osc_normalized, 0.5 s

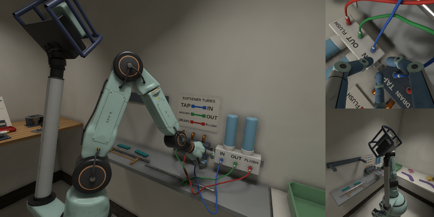R 421 -274 147, 75 -37 -54, 15 90 -41, 30, tips 0 -23 146, 20 12 146, -20 12 147. Base. Camera -346 -463 542, 84 51 -19, 52 -85 4

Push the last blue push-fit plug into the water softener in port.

[-0.206, 0.413, 0.119, 0.332, 0.182, -0.225, 0.57, 0.000, 0.000, 0.000, 0.000, 0.000, 0.000, 0.000, 0.000, 0.000, 0.000, 0.000, 0.000]
